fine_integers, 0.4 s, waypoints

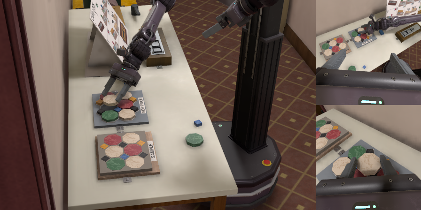R 730 94 912, 78 29 -55, 35 -94 0, 57. L 497 371 1248, 37 -64 -68, -86 -51 1, 110. Base. Camera 1411 1453 1920, -45 -69 -57, -84 54 0
73042,9379,91220,-25880,-4696,-13861,5714,49668,37140,124812,22281,-12520,9669,11000,0,0,0

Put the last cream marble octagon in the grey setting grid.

74055,9192,90272,-25872,-4710,-13919,4910,49594,37105,124851,22284,-12533,9672,11000,8,12,0
